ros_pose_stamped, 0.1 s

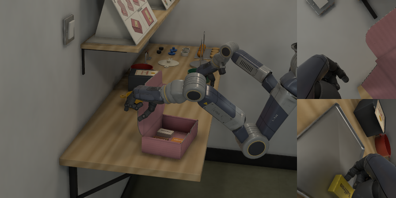R 553 -384 20, 2 -38 -92, 98 19 -6, 25, tips 15 19 125, 15 74 125, 6 44 74, -10 40 67, -21 39 60. L 597 373 175, 50 0 -87, -87 0 -50, 23, tips 15 -20 124, 15 -73 126, 7 -43 74, -10 -40 66, -21 -39 59. Base. Camera 37 1744 799, 33 -87 -36, -93 -36 2
right_pose: {position: {x: 0.5530, y: -0.3845, z: 0.0204}, orientation: {x: 0.621, y: 0.759, z: -0.147, w: 0.130}}
right_gripper: {position: 0.0246}
right_thumb: {thumb_x: 0.0152, thumb_y: 0.0191, thumb_z: 0.1245}
right_index: {index_x: 0.0148, index_y: 0.0738, index_z: 0.1254}
right_middle: {middle_x: 0.0061, middle_y: 0.0435, middle_z: 0.0745}
right_ring: {ring_x: -0.0101, ring_y: 0.0400, ring_z: 0.0666}
right_little: {little_x: -0.0212, little_y: 0.0386, little_z: 0.0601}
left_pose: {position: {x: 0.5971, y: 0.3728, z: 0.1752}, orientation: {x: -0.684, y: 0.683, z: -0.183, w: 0.182}}
left_gripper: {position: 0.0232}
left_thumb: {thumb_x: 0.0146, thumb_y: -0.0202, thumb_z: 0.1242}
left_index: {index_x: 0.0149, index_y: -0.0734, index_z: 0.1257}
left_middle: {middle_x: 0.0067, middle_y: -0.0432, middle_z: 0.0742}
left_ring: {ring_x: -0.0100, ring_y: -0.0399, ring_z: 0.0659}
left_little: {little_x: -0.0214, little_y: -0.0393, little_z: 0.0592}
base: {forward: 0.0000, left: 0.0000, turn_left: 0.000}

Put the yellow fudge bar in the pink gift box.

right_pose: {position: {x: 0.5520, y: -0.3847, z: 0.0177}, orientation: {x: 0.621, y: 0.759, z: -0.148, w: 0.128}}
right_gripper: {position: 0.0230}
right_thumb: {thumb_x: 0.0153, thumb_y: 0.0217, thumb_z: 0.1245}
right_index: {index_x: 0.0152, index_y: 0.0716, index_z: 0.1254}
right_middle: {middle_x: 0.0060, middle_y: 0.0435, middle_z: 0.0746}
right_ring: {ring_x: -0.0102, ring_y: 0.0401, ring_z: 0.0666}
right_little: {little_x: -0.0209, little_y: 0.0386, little_z: 0.0601}
left_pose: {position: {x: 0.5971, y: 0.3726, z: 0.1753}, orientation: {x: -0.684, y: 0.683, z: -0.183, w: 0.182}}
left_gripper: {position: 0.0233}
left_thumb: {thumb_x: 0.0148, thumb_y: -0.0200, thumb_z: 0.1242}
left_index: {index_x: 0.0148, index_y: -0.0734, index_z: 0.1257}
left_middle: {middle_x: 0.0066, middle_y: -0.0432, middle_z: 0.0743}
left_ring: {ring_x: -0.0100, ring_y: -0.0399, ring_z: 0.0666}
left_little: {little_x: -0.0209, little_y: -0.0394, little_z: 0.0593}
base: {forward: 0.0000, left: 0.0002, turn_left: 0.000}
